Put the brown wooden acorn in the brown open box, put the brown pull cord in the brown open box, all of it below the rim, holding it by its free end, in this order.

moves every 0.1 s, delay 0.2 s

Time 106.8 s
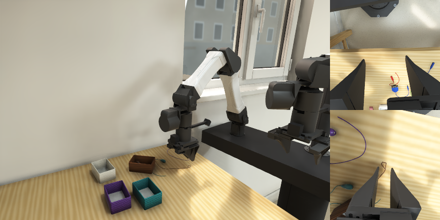C516 R524602429497600502560503420022 L597572379501600502559501419075

hold
hold
hold
hold
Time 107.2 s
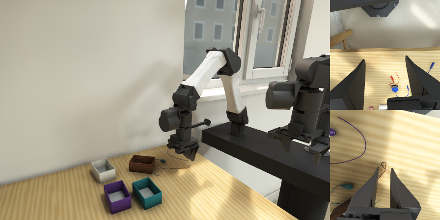C516 R524602429497600502560503420022 L597572379501600502559501419075

hold
hold
hold
hold
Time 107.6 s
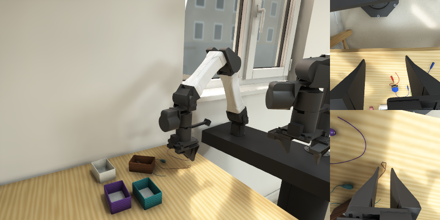C516 R524602429497600502560503420022 L597572379501600502559501419075

hold
hold
hold
hold
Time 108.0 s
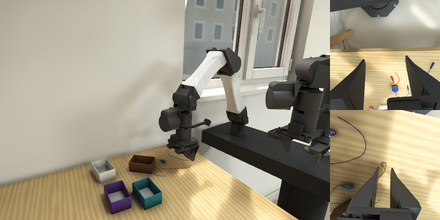C516 R524602429497600502560503420022 L597572379501600502559501419075

hold
hold
hold
hold
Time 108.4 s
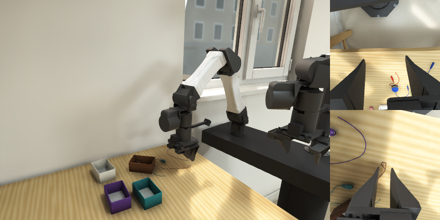C516 R524602429497600502560503420022 L597572379501600502559501419075

hold
hold
hold
hold
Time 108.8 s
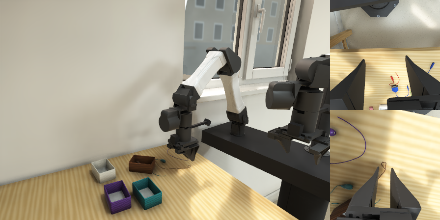C516 R524602429497600502560503420022 L597572379501600502559501419075

hold
hold
hold
hold
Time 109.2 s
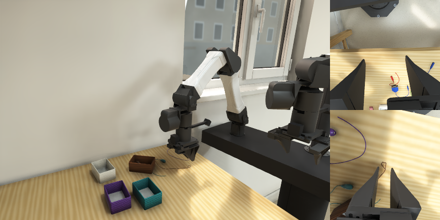C516 R524602429497600502560503420022 L597572379501600502559501419075

hold
hold
hold
hold
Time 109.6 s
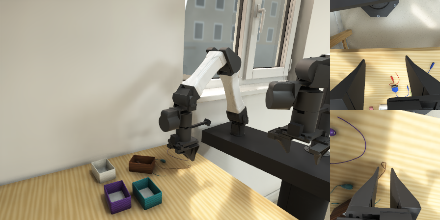C516 R524602429497600502560503420022 L597572379501600502559501419075

hold
hold
hold
hold
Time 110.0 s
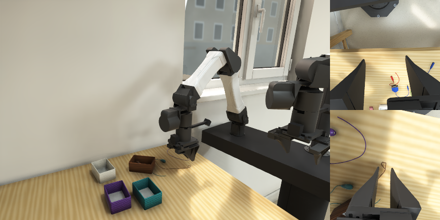C516 R524602429497600502560503420022 L597572379501600502559501419075

hold
hold
hold
hold
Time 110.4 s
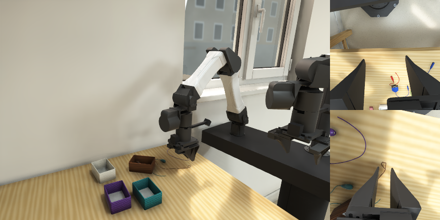C516 R524602429497600502560503420022 L597572379501600502559501419075

hold
hold
hold
hold
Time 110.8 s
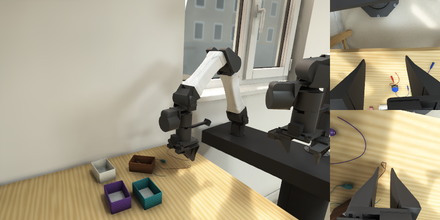C516 R524602429497600502560503420022 L597572379501600502559501419075

hold
hold
hold
hold
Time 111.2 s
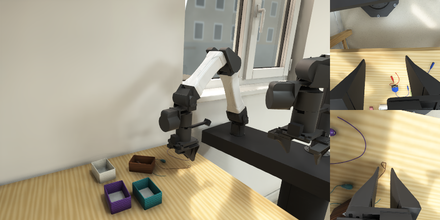C516 R524602429497600502560503420022 L597572379501600502559501419075

hold
hold
hold
hold
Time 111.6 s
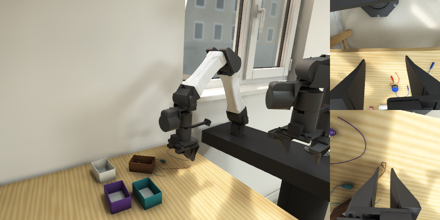C516 R524602429497600502560503420022 L597572379501600502559501419075

hold
hold
hold
hold
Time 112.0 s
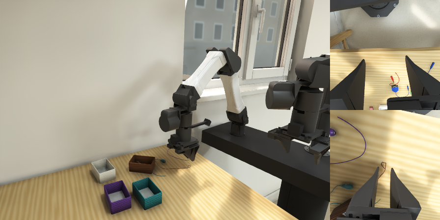C516 R524602429497600502560503420022 L597572379501600502559501419075

hold
hold
hold
hold
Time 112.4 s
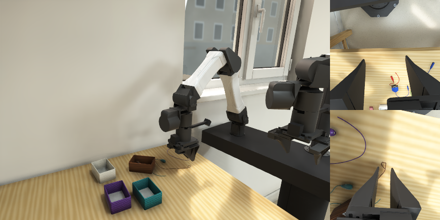C516 R524602429497600502560503420022 L597572379501600502559501419075

R499512497497497501500
R499529499497497500500
R499537500498497499500
R499538501
R500532499
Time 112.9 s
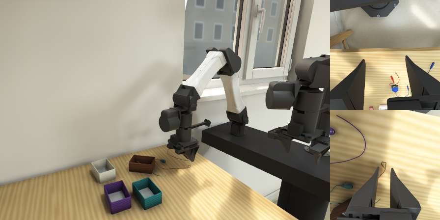C516 R524603429496600501561503421022 L597572379501600502559501419075

hold
hold
hold
hold
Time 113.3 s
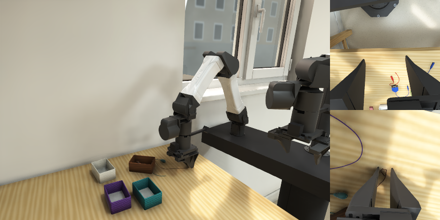C516 R524610429497600502561503421022 L597572379501600502559501419075

hold
hold
hold
hold
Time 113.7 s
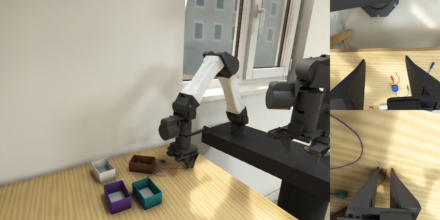C516 R524610429497600502561503421022 L597572379501600502559501419075

hold
hold
hold
hold
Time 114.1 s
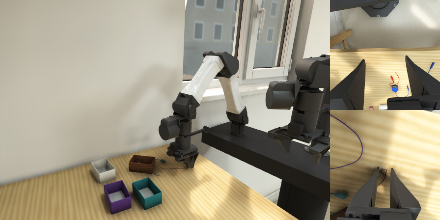C516 R524610429497600502561503421022 L597572379501600502559501419075

hold
hold
hold
hold
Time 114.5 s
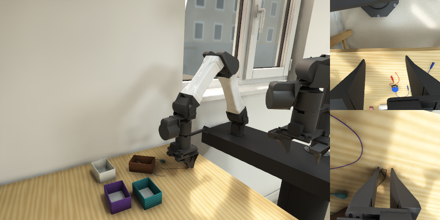C516 R524610429497600502561503421022 L597572379501600502559501419075

hold
hold
hold
hold
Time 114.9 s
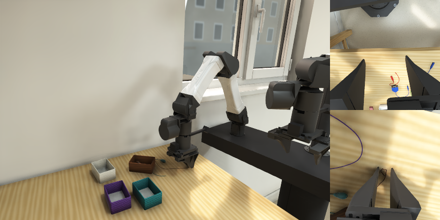C516 R524610429497600502561503421022 L597572379501600502559501419075

hold
hold
hold
hold
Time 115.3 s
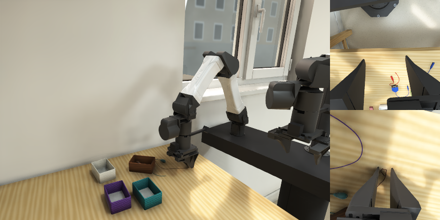C516 R524610429497600502561503421022 L597572379501600502559501419075

hold
hold
hold
hold
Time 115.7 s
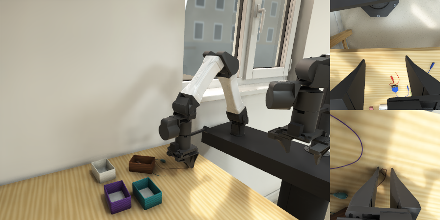C516 R524610429497600502561503421022 L597572379501600502559501419075

hold
hold
hold
hold
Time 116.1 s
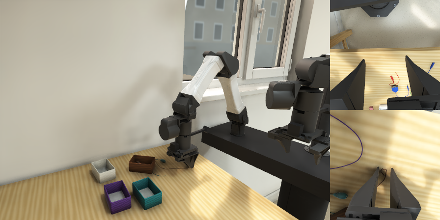C516 R524610429497600502561503421022 L597572379501600502559501419075

hold
hold
hold
hold
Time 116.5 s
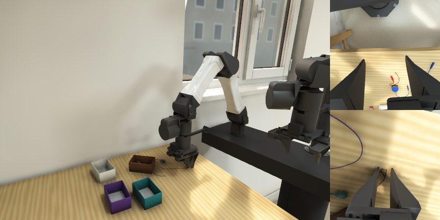C516 R524610429497600502561503421022 L597572379501600502559501419075

hold
hold
hold
hold
R500512499498499499478
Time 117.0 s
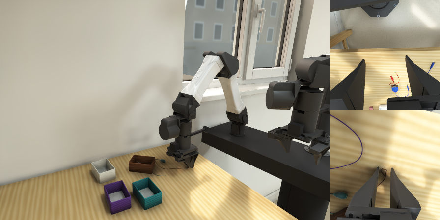C516 R524610429497600502561503421022 L597572379501600502559501419075

hold
hold
hold
hold
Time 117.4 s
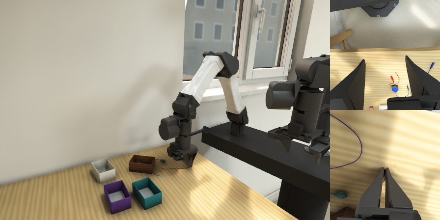C516 R524610429497600501562503421000 L597572379501600502559501419075

hold
hold
hold
hold
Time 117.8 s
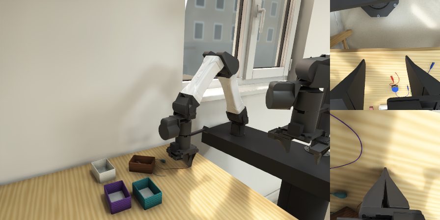C516 R524610429497600501562503421000 L597572379501600502559501419075

hold
hold
hold
hold
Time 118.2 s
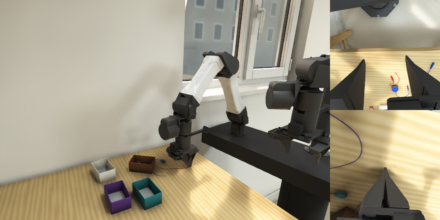C516 R524610429497600501562503421000 L597572379501600502559501419075

hold
hold
hold
hold
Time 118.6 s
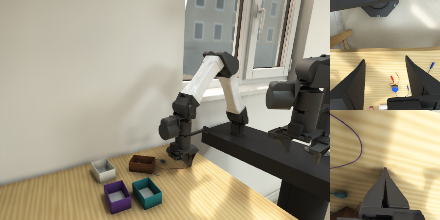C516 R524610429497600501562503421000 L597572379501600502559501419075

hold
hold
hold
hold
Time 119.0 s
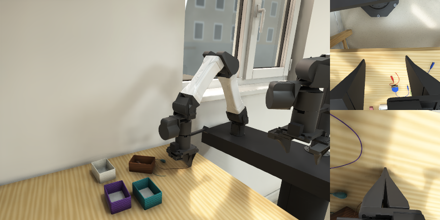C516 R524610429497600501562503421000 L597572379501600502559501419075

hold
hold
hold
hold
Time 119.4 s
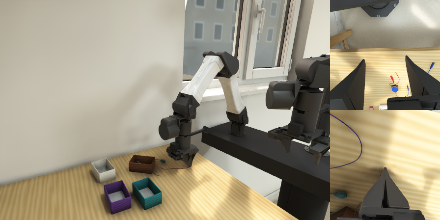C516 R524610429497600501562503421000 L597572379501600502559501419075

hold
hold
R501512500499499499516
hold
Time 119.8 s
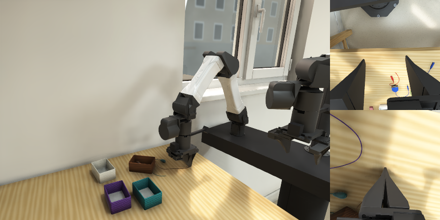C516 R524610429497600501562503421000 L597572379501600502559501419075

hold
hold
hold
hold
